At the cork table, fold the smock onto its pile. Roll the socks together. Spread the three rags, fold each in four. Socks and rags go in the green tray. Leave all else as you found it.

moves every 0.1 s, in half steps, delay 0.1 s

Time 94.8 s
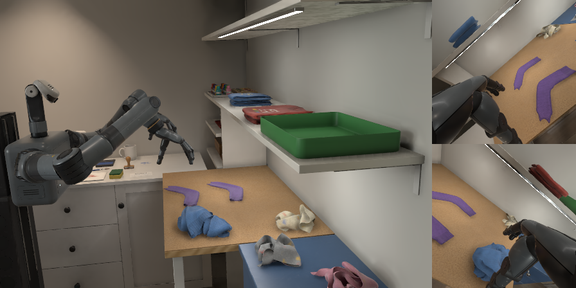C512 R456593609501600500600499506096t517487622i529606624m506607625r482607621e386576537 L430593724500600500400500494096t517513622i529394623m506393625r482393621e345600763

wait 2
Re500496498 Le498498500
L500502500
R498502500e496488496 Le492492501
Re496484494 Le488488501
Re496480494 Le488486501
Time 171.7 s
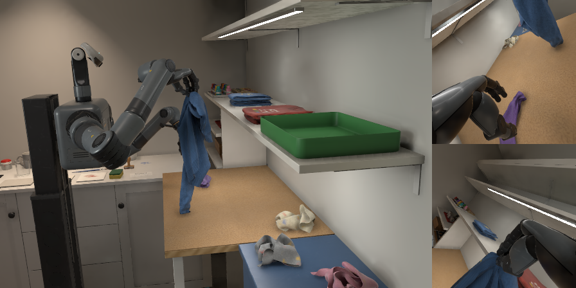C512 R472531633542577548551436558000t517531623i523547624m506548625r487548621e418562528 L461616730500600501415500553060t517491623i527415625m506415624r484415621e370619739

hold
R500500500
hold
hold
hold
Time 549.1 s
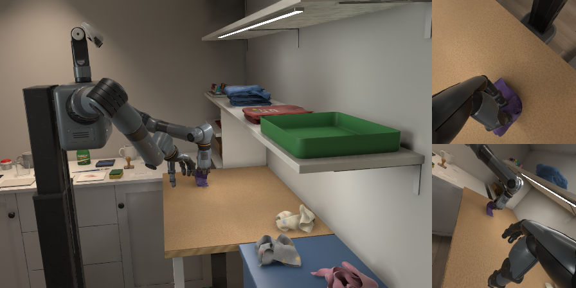C512 R458616627508598515547483587081t517498624i528595624m506595625r483595621e419525529 L477639730497568573497427568004t516470624i524450625m506449624r487452621e403578750

L495506490524512500500
L497506488522512499500
L497508484522510499500
L497510480522508499500
L497508482518506499500
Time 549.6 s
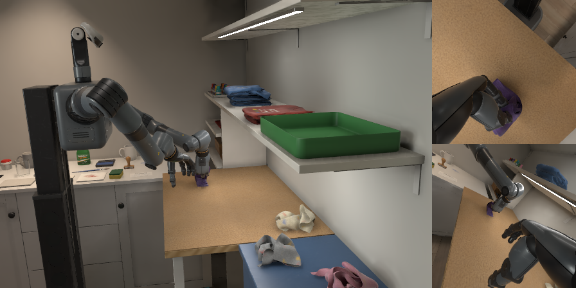C512 R458616627508598515547483587081t517498624i528595624m506595625r483595621e419525529 L476640727506551586504414551004t516470624i524450625m506449624r487452621e406579746

L497508484512506499500
L497508488508504499500
L499506492506502498500
L500502496
L500500498
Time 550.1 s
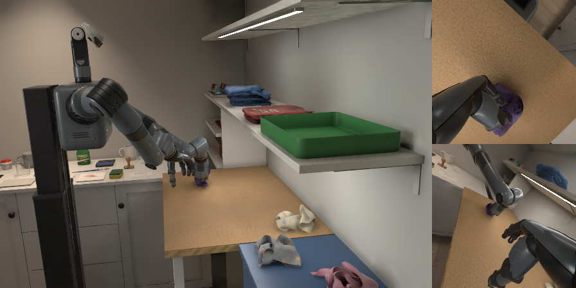C512 R458616627508598515547483587081t517498624i528595624m506595625r483595621e419525529 L476642723511541591505409540004t516470624i524450625m506449624r487452621e409581742

hold
hold
L500500498
L498502496498500500500
L498502494
L498504494498500502500
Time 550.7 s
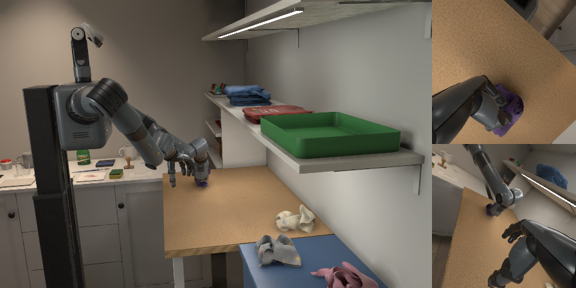C512 R458616627508598515547483587081t517498624i528595624m506595625r483595621e419525529 L476642723511541591504409541004t516470624i524450625m506449624r487452621e409581742

L500504494496500502500
L501502492
L498502494498500500500
L498502496498500500500
hold
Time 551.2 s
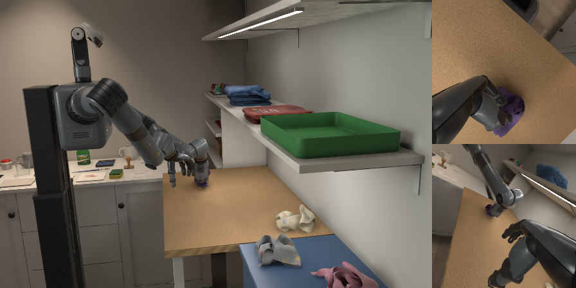C512 R458616627508598515547483587081t517498624i528595624m506595625r483595621e419525529 L476643721510544589505410543004t516470624i524450625m506449624r487452621e409582742

hold
Lt504465486
L500498498t503474491i499511495m500503498r500495500
L498496496t501491497i500495500m500492500r499490500
L498496494t501503499i501485500m500486500r498482500
L498496494t501506500i502484500m500488500r499487500
L500494494t500508500i502485499m500487500r499492499
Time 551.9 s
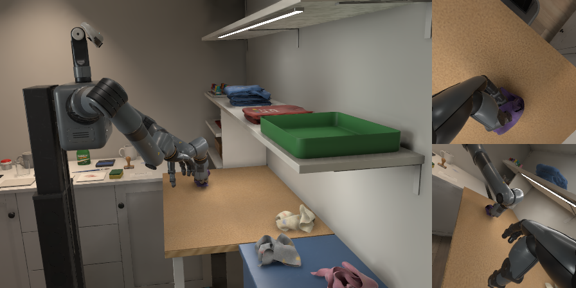C512 R458616627508598515547483587081t517498624i528595624m506595625r483595621e419525529 L476643720510544589505410544010t516468623i524443625m506441624r486442621e409582741

L500494494i501493499m500494500r500495500
L500496494t500501500i500499499m500498500
L500496494i500502500
L498496494r500499500
L498496494
